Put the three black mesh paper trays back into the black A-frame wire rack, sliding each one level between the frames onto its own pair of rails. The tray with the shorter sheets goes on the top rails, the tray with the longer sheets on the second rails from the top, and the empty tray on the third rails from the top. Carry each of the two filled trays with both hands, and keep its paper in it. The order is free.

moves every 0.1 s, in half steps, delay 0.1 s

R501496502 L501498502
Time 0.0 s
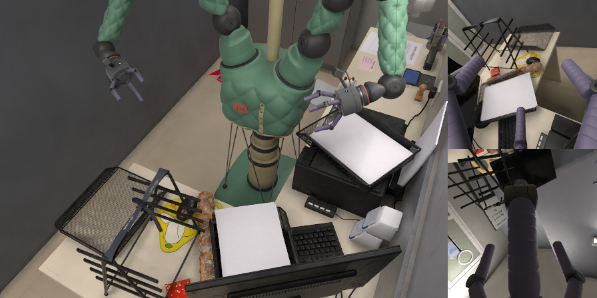C548 R418714505555524420580511558102e432635589 L559699459406532490487493599102e609615523

hold
R501500502 L501500502
R501508502e499512498 L501508502e501512497
R501522502e499528498 L501522502e501526497
R501540502e499544498 L501540502e501542497
R501554502e496556498 L502554503e503554493
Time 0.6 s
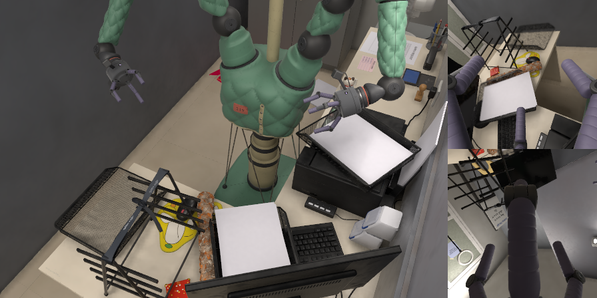C548 R418717505555524420580511558102e432637589 L559702459406532490487493599102e609616523

R501564502e493564497 L502564503e503562491
R501566502e495566496 L501566502e503564493
R503560501e496562498 L501560502e501562494
R501556502e499560498 L501556502e501560497
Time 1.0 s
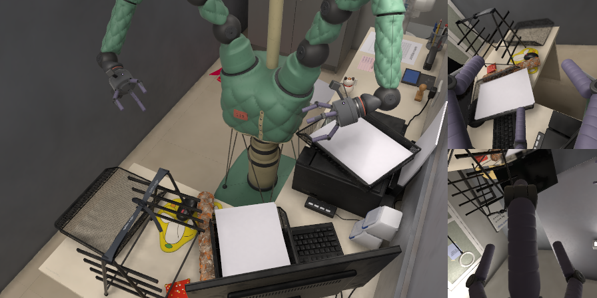C548 R418727505555524420580511558102e431646589 L559712459406532490487492599102e610625522

R502552503e500558500 L503552501e500558500
R502556503e499560498 L501556502e499560498
R501548502e500554500 L501550502e500554500
R501552502e499556498 L501552502e501556497
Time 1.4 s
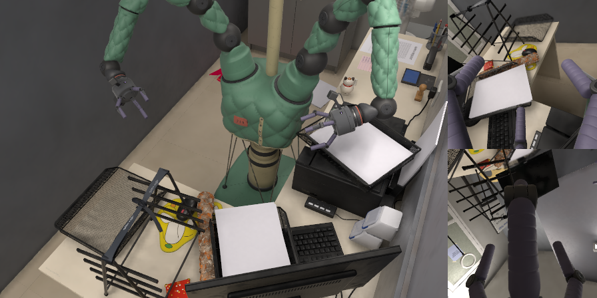C548 R418736505555524420580511558102e431655589 L559721459406532490487492599102e610635522

R501550502e499556498 L501552502e502556499
R503556501e499560498 L501556502e499560498
R501552502e499556498 L501552502e500556500
R501544502e503552501 L502544503e498552504
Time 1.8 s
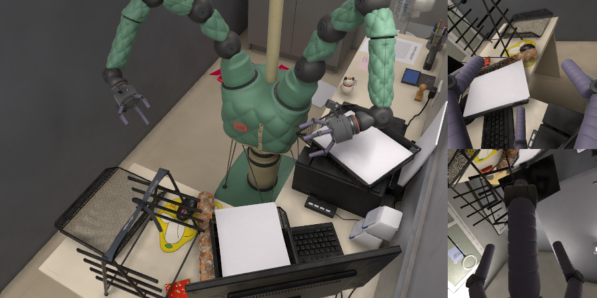C548 R418745505555524420580511558102e431664589 L559730459406532490487493599102e610644522

R501532502e506542501 L502532503e497544507
hold
hold
hold
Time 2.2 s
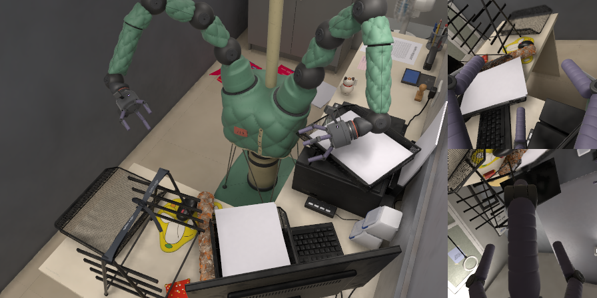C548 R418751505555524420580511558102e432671589 L559736459406532490487492599102e609651523

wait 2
R503500498499500506500
R504500492501498512494
R507502483501498523500
R511504473503496532486
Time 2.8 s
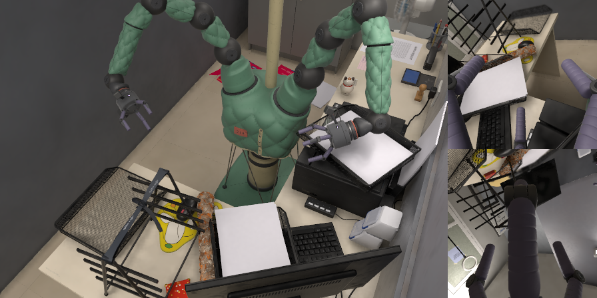C548 R418751504554525420580513559102e432671589 L559736459406532490487493599102e609651523

R517506464504494544500
R518506456503490554481
R520508448506488564500
R521510439507484573493
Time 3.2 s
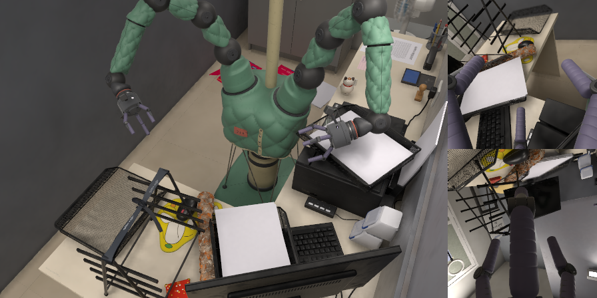C548 R420752499550537422574528561080e436668587 L559736459406532490487493599102e609651523

R523510435509480576500
R522510434510476578492
R523510435512472577500
R522510434515470575493
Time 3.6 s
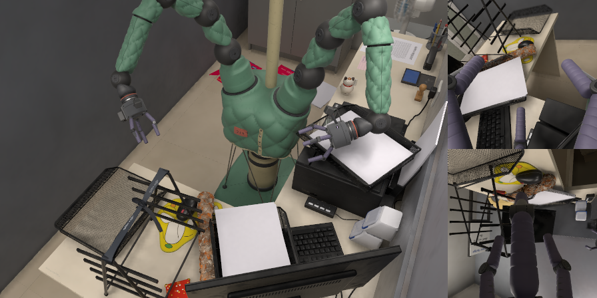C548 R424755489539559429550551570066e443662584 L559736459406532490487493599102e609651523

R522510434518466572500
R522510434520464571495
R522508434523462569500
R522508434525458568500
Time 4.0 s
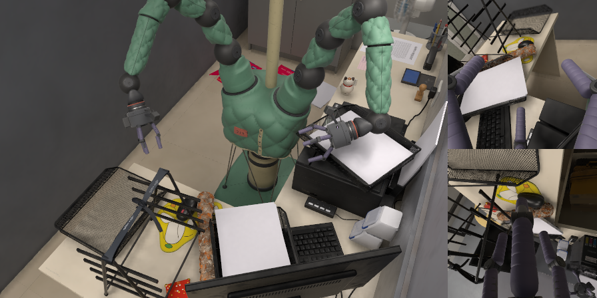C548 R427757478522578442514557581054e448660577 L559736459406532490487493599102e609651524

R519508433528456566500
R519512436533454562500
R516518438535454558500
R512524443539452556500
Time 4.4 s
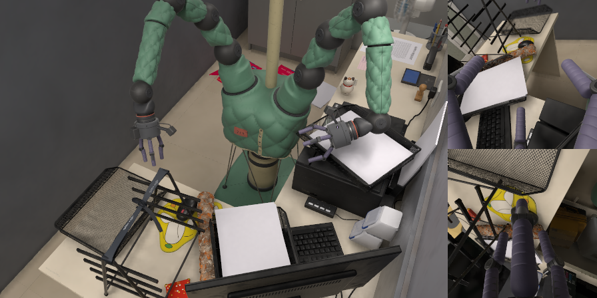C548 R431759467504591458475541588054e451660565 L559736459406532490486493599102e609651524

R507532447541452552500
R505536451546450549500
R501542453548450545500
R501546456550450541500
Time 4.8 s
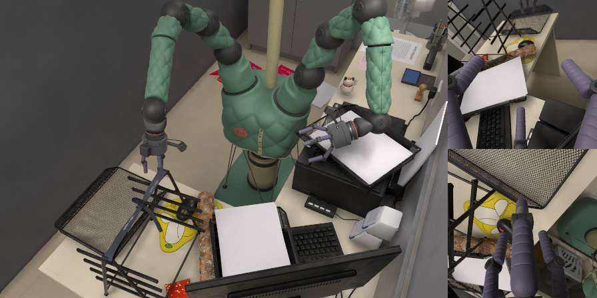C548 R433764458485597478444510582054e456666549 L559736459406532489486493599102e609651524

R500548461549454536500
R499544467548458530500
R498538472541466525500
R499530477535472519500
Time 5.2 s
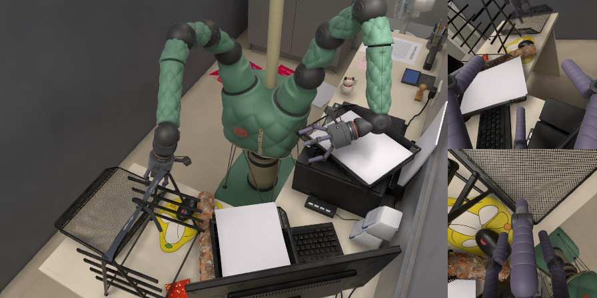C548 R433772451468595499426476563054e461678531 L559736459406532489486492599102e609651524

R499522484526478513500
R499516488518484509500
hold
hold
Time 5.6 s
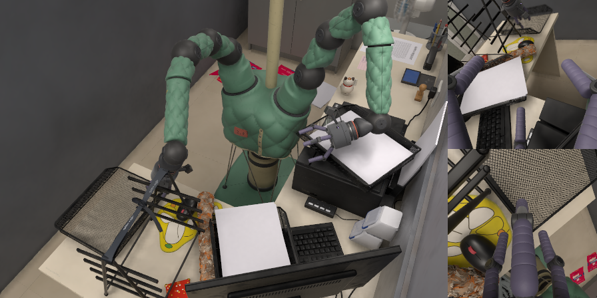C548 R432776448459591510421460546054e464687522 L559736459406532490487492599102e609651524

hold
hold
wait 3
R499496506
hold
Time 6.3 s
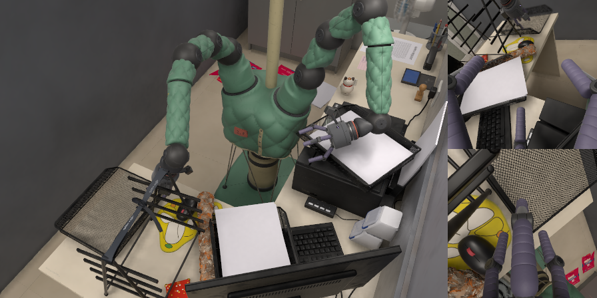C548 R432777447458590511421458544054e465688521 L559736459406532490487492599102e609651524

hold
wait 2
R497502502
R497508502
R495520503
